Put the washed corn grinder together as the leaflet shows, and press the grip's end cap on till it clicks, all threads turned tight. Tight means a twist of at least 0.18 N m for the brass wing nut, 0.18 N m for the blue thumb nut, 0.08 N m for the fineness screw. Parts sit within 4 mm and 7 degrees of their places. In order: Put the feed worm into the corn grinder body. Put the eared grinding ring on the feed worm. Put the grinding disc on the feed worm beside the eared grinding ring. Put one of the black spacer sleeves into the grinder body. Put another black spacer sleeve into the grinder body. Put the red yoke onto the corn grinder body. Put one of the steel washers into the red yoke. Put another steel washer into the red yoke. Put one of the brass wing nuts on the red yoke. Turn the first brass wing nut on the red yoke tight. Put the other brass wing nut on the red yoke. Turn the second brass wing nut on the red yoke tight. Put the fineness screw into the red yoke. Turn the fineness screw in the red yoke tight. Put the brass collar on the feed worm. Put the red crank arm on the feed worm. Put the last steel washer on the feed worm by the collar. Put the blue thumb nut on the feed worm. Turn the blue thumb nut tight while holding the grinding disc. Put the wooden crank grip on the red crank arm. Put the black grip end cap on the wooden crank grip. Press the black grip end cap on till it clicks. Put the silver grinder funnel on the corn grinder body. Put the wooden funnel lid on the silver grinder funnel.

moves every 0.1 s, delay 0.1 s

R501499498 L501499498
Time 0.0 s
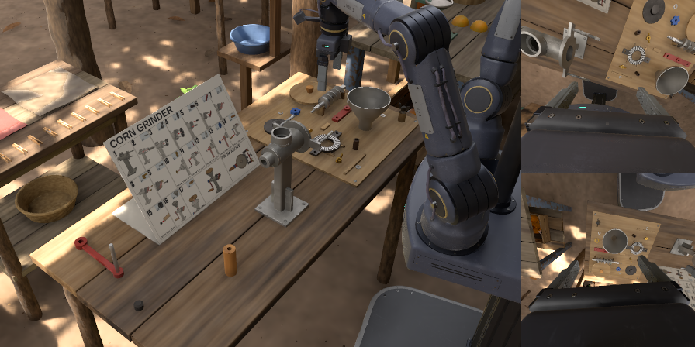C540 R597657623500600500460500408110e658615576 L542684559500600500540500592110e574620487

R501496498 L501496498
R501489499e499491501 L500489499e500491500
R500481499e499482501 L500481499e500482501
R500476498e499478500 L501477499e500478500
R500476498e499479500 L501477498e500479500
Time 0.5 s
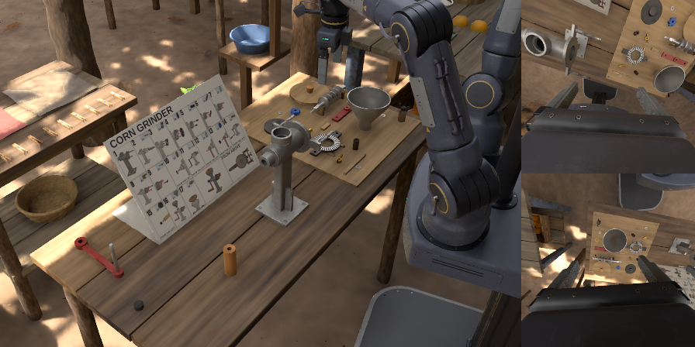C540 R597651623500600500460500408110e658611577 L542678559500600500540500592110e574616487

R501479498e500479500 L500479498e499479500
R501486498e501482500 L500486499e499482500
hold
hold
L501499498
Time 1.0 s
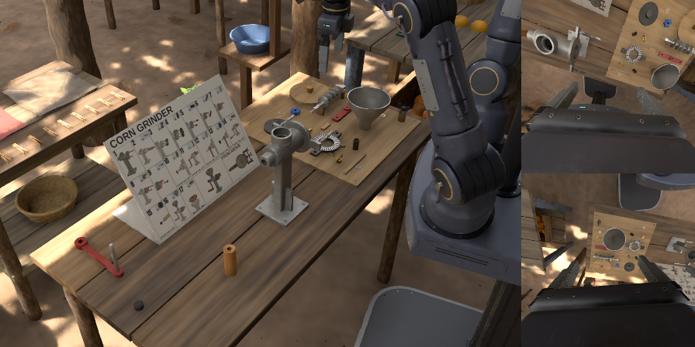C540 R597644623500600500460500408110e658601576 L542671559500600500540500592110e573607488

hold
hold
R497504503499503501460 L495506497500501500460
R492511509497507502460 L487514495500502500460
R484524516495513503460 L474524491500504500460
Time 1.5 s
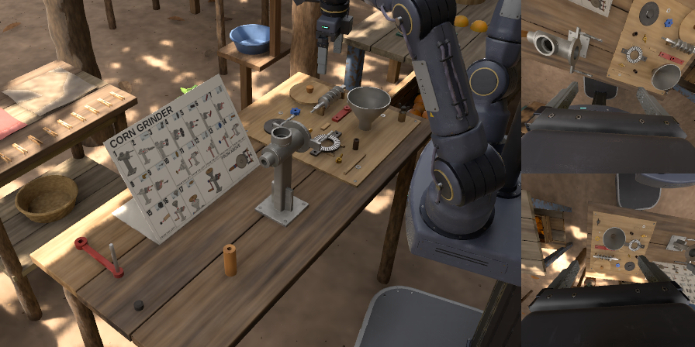C540 R596646624499600498457498410110e658602577 L541673559500600500541500591109e573607488

R479536520494517504500 L462531486501506500460
R477546520492521505500 L455535481501508500460
R477552519489524505460 L451536476500509500470
R478553517488526505473 L452535473500509501500
R479552515487526504500 L454535471500508501500
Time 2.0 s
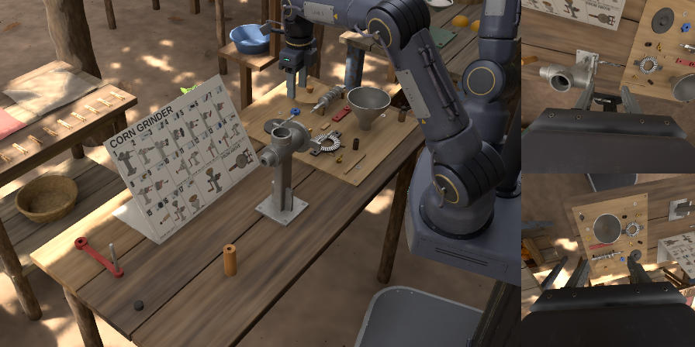C540 R584668635489598484429481432070e647604586 L518691550500600500553500585044e562612487

R481550513486526502500 L456535467500507500500
R483549512485526501500 L460534467500505500500
R484549512484526501500 L469528472501503500500
R486548512484526500500 L479521479501502501500
R488547513483524499500 L490510488500501501500
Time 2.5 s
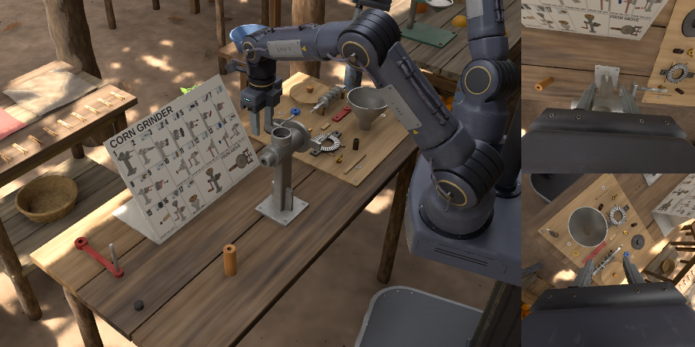C540 R574696642475590466407467481054e634613601 L498708535501600501561499579044e550620483

R489546513483523498500
R489548515482523497500
R490547517481522496500e486548535
R493548520480521495500
R495548523480520495500
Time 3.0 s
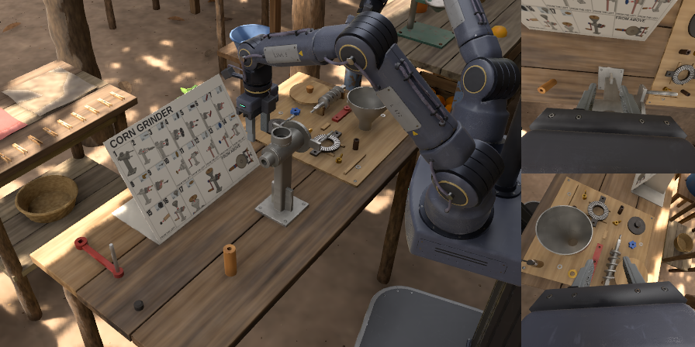C540 R568722651462578450408476532054e624633620 L496710533500600500561500579044e548621482

R497545526481518495500
R499539526484515495500
R499528518488511496500
R498516508492507497500
R498505501
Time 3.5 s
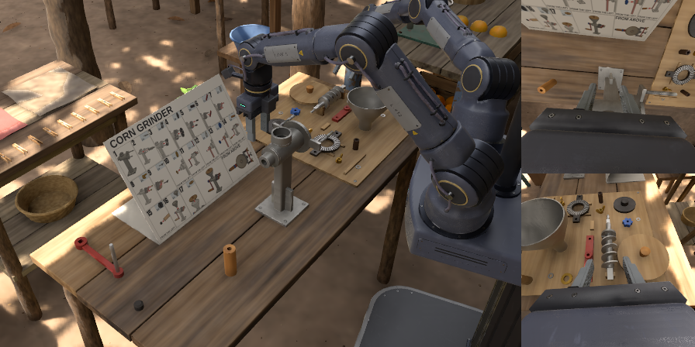C540 R567743664454565440420499560054e620668633 L496710533500600500561500579044e548621482

R500501499
hold
hold
R500498499500500500500
hold
L501499498
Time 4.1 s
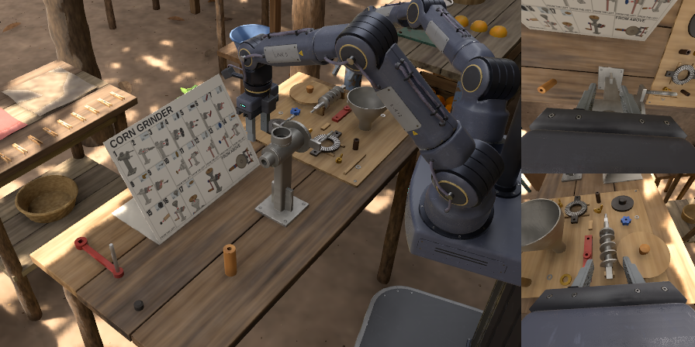C540 R566744664453564439421500561054e620672633 L496710533500600500561500579044e548621482

hold
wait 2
R497504493
R493509488
R490512484
R490512484
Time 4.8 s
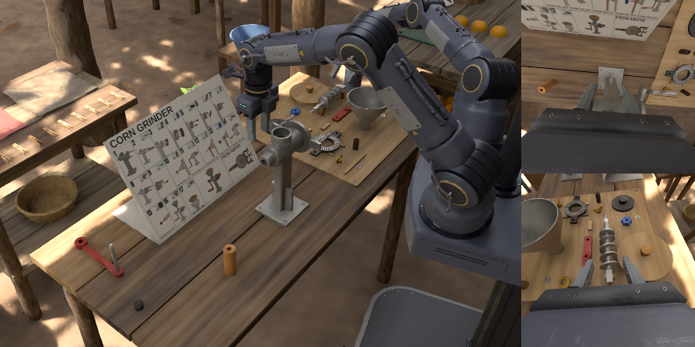C540 R565746662453564439421500561054e619671633 L496710533500600500561500579044e548621482

R490512485
R491511487
R492512487
R492511487
R493510488
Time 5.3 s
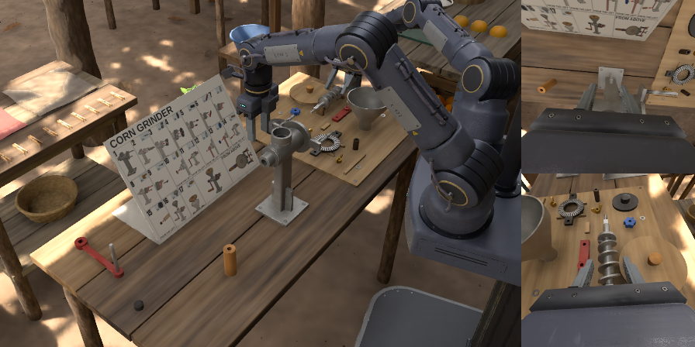C540 R559753655453564439421500561054e616671632 L496710533500600500561500579044e548621482

R494508490
R496504493
hold
hold
R501499500500501500460
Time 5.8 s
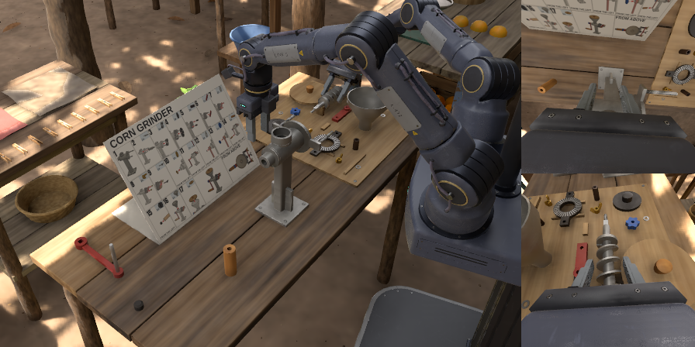C540 R556757651453564439421500561054e614671631 L496710533500600500561500579044e548621482

R501499499500500500460
R501499499500500500460
hold
R501499499500500500460
R501499499500500500490
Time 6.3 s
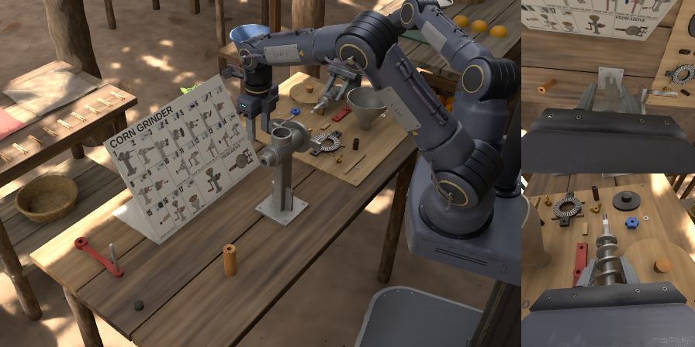C540 R556757651453564439421500562043e614672632 L496710533500600500561500579044e548621482

R501499499501500500490
R501499499501500500490
R501499499500500500500
hold
hold
hold
